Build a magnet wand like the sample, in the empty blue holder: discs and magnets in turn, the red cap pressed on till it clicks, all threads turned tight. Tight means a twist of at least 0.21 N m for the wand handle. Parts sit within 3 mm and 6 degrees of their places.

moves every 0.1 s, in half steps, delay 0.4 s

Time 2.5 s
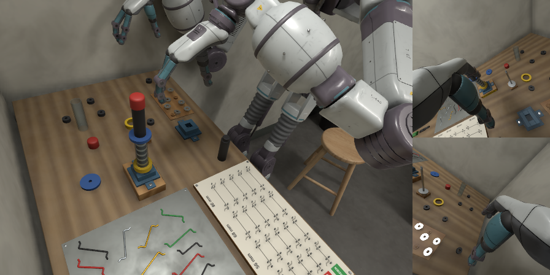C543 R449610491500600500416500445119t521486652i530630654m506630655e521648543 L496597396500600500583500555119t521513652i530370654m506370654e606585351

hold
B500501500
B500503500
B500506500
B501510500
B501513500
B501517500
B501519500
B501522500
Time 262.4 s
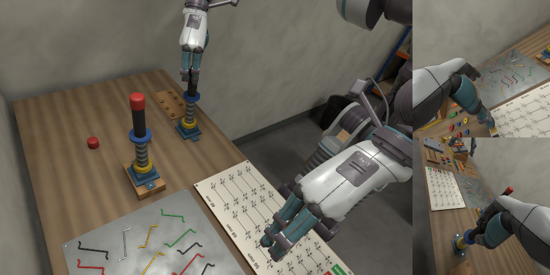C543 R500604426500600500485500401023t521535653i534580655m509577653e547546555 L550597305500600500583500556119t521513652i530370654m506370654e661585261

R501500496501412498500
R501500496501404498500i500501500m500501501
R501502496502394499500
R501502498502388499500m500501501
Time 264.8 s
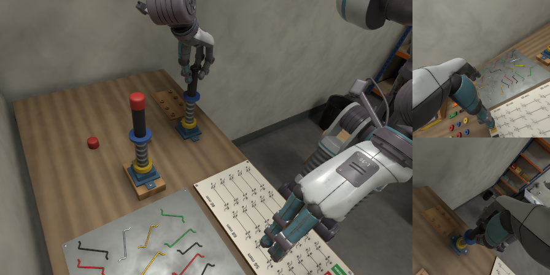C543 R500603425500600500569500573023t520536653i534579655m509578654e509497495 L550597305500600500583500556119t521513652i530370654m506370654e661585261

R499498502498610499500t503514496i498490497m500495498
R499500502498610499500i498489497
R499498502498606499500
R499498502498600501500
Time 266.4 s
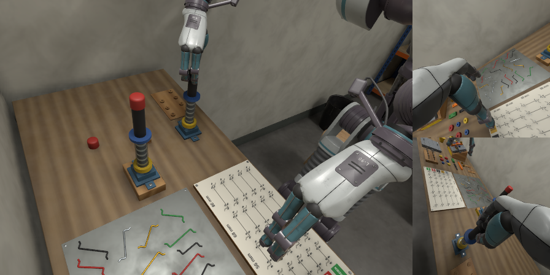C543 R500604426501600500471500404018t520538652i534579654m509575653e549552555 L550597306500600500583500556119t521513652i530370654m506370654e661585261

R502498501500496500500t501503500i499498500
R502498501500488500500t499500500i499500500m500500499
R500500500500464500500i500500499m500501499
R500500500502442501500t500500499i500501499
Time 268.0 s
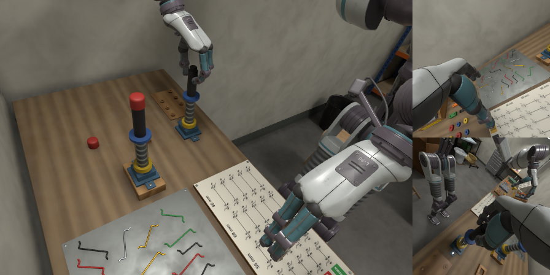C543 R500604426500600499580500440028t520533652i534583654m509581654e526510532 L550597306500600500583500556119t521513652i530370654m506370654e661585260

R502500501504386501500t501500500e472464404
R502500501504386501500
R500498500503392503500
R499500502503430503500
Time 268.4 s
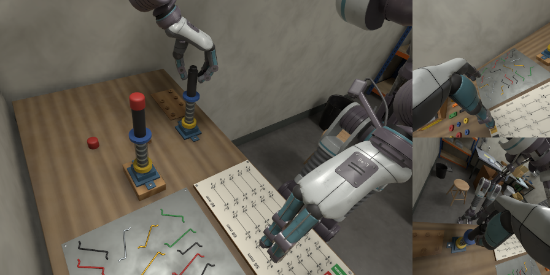C543 R500604425500600498598500518029t521533653i534583654m509582654e514501509 L550597305500600500583500556119t521513652i530370654m506370654e661585260

R499498502
hold
hold
R498502499500500500500m500501500
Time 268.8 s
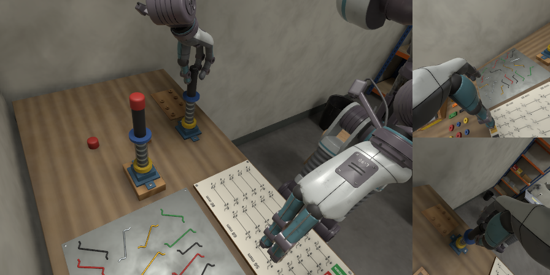C543 R500604425501600499563500578029t521533653i534583654m509583655e510495494 L550597305500600500583500556119t521513652i530370654m506370654e661585261

hold
R500500500500502500500t500503500i500497500m500496500
R500498500500506500500t500505500i500495500m500495500
R499500502500514500500m500495500
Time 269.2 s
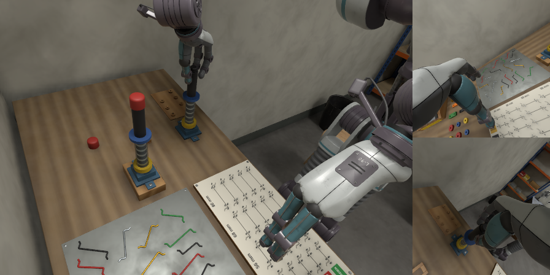C543 R500604425500600500554500584029t521533653i534583654m509583655e509494492 L550597305500600500583500556119t521513652i530370654m506370654e661585261

R499500502500526500500t500502500i499499500m500499500
R499500502500552500500t501507498i499497499m500498499
R499500502500582500500t502513496i499494498m500495497
R499500502500602500500t502515496i499493498m500493497
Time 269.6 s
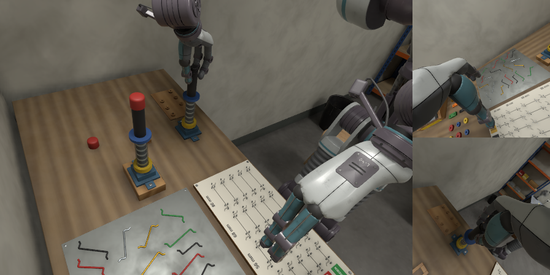C543 R500604425500600500556500583023t521536653i534580655m509579655e509494492 L550597305500600500583500556119t521513652i530370654m506370654e661585261

R499500502498608499500t502515496i499492498m500493497
R499500502498610499500
R499498502498610499500
R499498502498610499500
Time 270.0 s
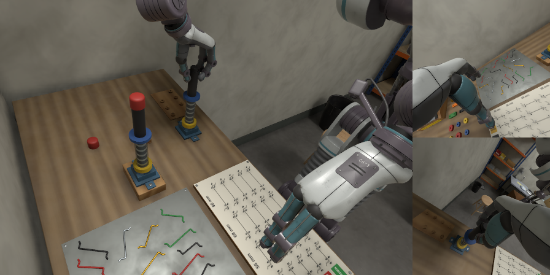C543 R500604425500600500586500550020t521538653i534579654m509578654e510497497 L550597305500600500583500556119t521513652i530370654m506370654e661585261

R499498502498608499500e560542614 Le498500499
R499498502498604499500
R501498502498594501500
R501498502498586501500
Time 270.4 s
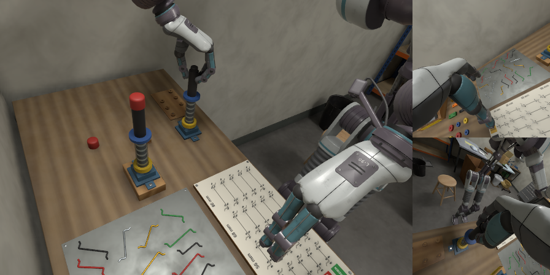C543 R500604425500600501599501483020t521538653i534579654m509577654e516503514 L550597305500600500583500556119t521513652i530370654m506370654e661585261

R502498501498576501500
R500498500498566501500
R500498500498560501500
R501498498498560501500
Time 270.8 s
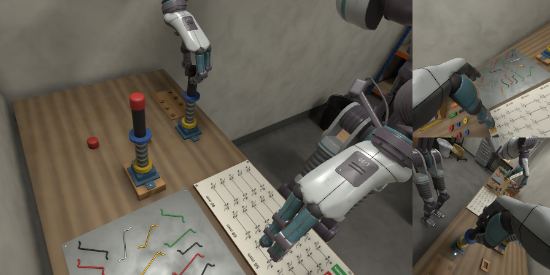C543 R500604426500600501561501421019t521538653i534579654m509577654e529512536 L550597305500600500583500556119t521513652i530370654m506370654e661585260

R501498496499564502500e552656536
R501498498499570502500e546618522
R500498500499564502500e538586513
R500498500499538502500
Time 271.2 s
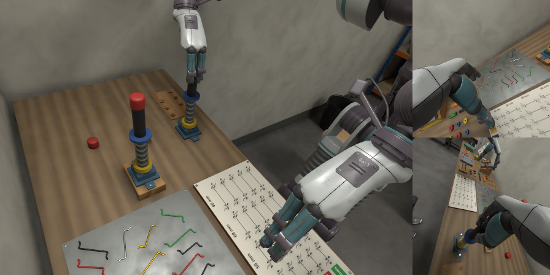C543 R500604426501600501515500401019t521538653i534579654m509577654e541529550 L550597305500600500583500556119t521513652i530370654m506370654e661585260

hold
R498498499501502502500t503511497i498493498m500496499
Rt503510497i498494498
hold
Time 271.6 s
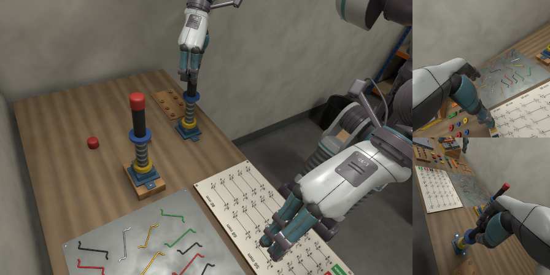C543 R500604426501600500469500405019t521538653i534579654m509577654e550555555 L550597306500600500583500556119t521513652i530370654m506370654e661585260

hold
hold
hold
R502496499
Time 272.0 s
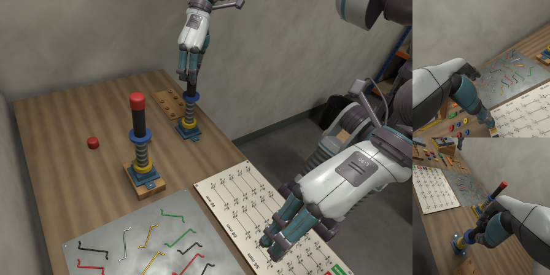C543 R500604426500600500463500407020t522538653i534579654m509577654e551557555 L550597305500600500583500556119t521513652i530370654m506370654e661585260

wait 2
R500496500500496500500t501509498i499494499m500497499
R500496500500490500500t501504499i500497499m500499499
R500496500500474500500t500499500i500500499m500500499
R500498500500460500500i500501500m500501500
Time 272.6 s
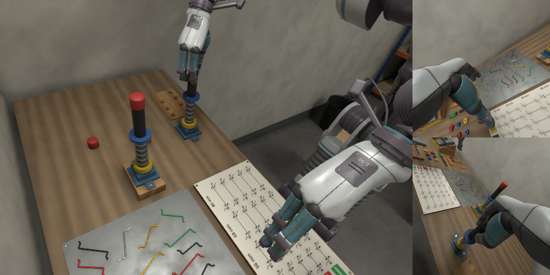C543 R500604426500600500463500407020t522538653i534579654m509577654e551557555 L550597305500600500583500556119t521513652i530370654m506370654e661585260

R500498500500452500500
R500500500501450498500t500499500i500501500m500501500
R500500500501450498500t500498500i500502500m500502500
R499500502501452498500t500494500i500505500m500508500e457354469
